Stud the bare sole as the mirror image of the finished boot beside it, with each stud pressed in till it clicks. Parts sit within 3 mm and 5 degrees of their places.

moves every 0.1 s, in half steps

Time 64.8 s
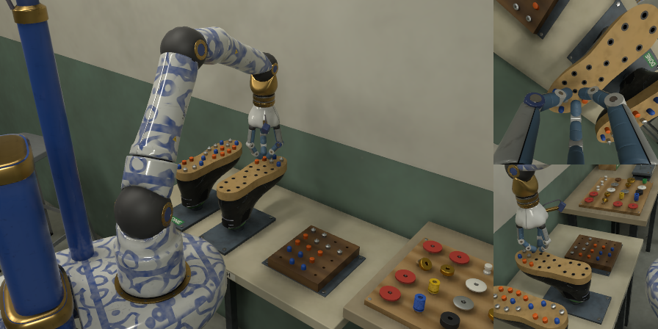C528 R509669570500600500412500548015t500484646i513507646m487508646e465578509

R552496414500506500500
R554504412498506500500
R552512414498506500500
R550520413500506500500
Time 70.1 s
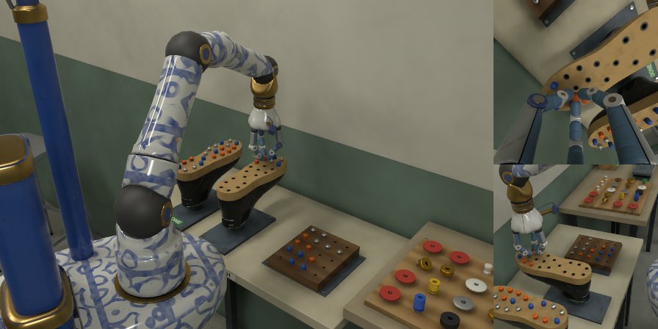C528 R508672576500600499405500531008t500489646i511506646m489506646e467581513

Rt501506497
Rt501506497
Rt501506497
Rt501506497
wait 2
R500512500
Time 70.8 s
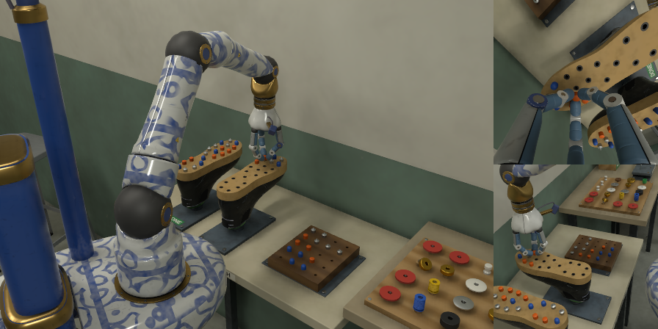C528 R508673576500600500405500531008t500489646i511506646m489506646e467581512

R500522500
R500522498
R500516498
R498510500
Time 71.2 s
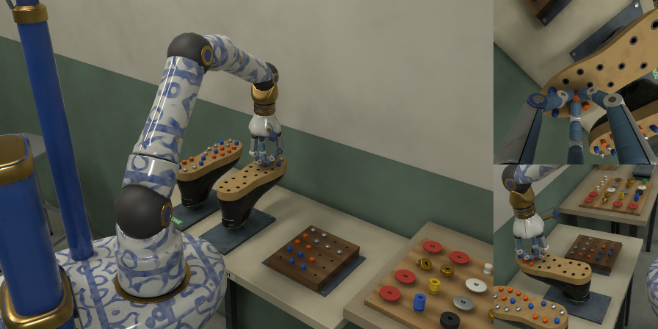C528 R508677576500600500405500531008t500489646i511506646m489506646e468582513

Rt501506497m505497498
hold
hold
Rt500503499i496497498m503499499
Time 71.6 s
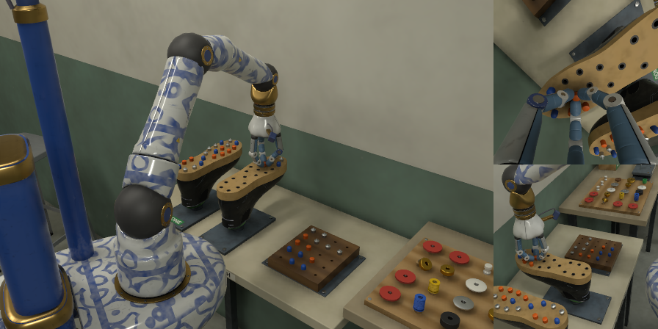C528 R508677576500600500405500531008t500489646i511506646m488506646e468582514

R500502500t500500499i500500501m500500499
Rt500499500i501500500m499501500
Rt500498500i501501500m499501500
Rt500498500i502501499m498501500
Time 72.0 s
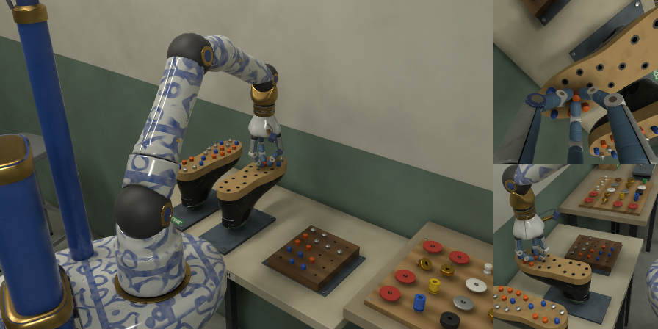C528 R508678576500600500405500531012t500487646i512507646m487507646e468582514

Rt500498500m498501500
hold
R500498500t500498500i502501500
R500488500t500498501i502501501
R500478498t500498501m499501501
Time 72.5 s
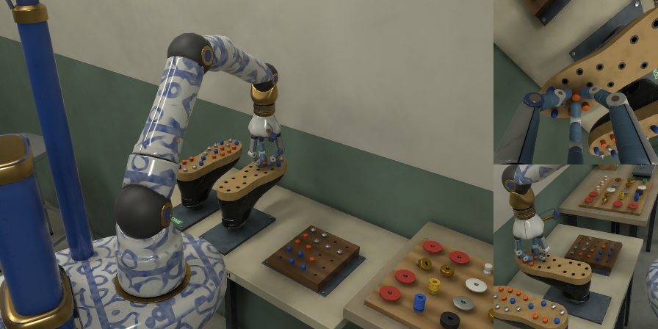C528 R508677576500600500405500531016t500484646i514508646m486508646e468582513

R500482498i501501501
Rt500499500
hold
hold
Rt500503500i498499500m503498500
